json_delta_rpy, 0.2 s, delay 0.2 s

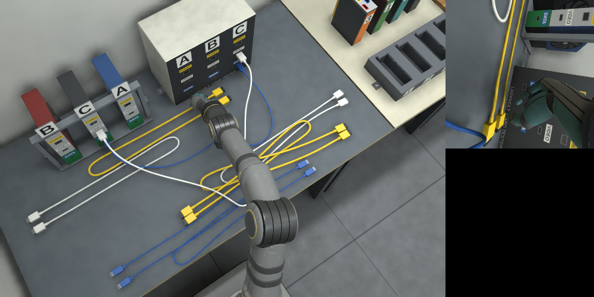R 622 -237 45, 38 -61 -69, 85 53 0, 10, tips 13 24 104, 13 56 105, 5 36 63. Base. Camera 93 60 1127, 32 -21 -92, -55 -83 0

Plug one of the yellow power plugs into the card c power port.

{"arm": {"position": {"x": 5.3, "y": -6.9, "z": -10.3}, "rotation": {"roll": 0.0, "pitch": 0.0, "yaw": -0.2}, "grip": 0.00, "thumb": {"thumb_x": -0.1, "thumb_y": 5.5, "thumb_z": -1.5}, "index": {"index_x": 0.4, "index_y": -5.4, "index_z": -1.5}, "middle": {"middle_x": 0.1, "middle_y": -0.1, "middle_z": -1.8}}}
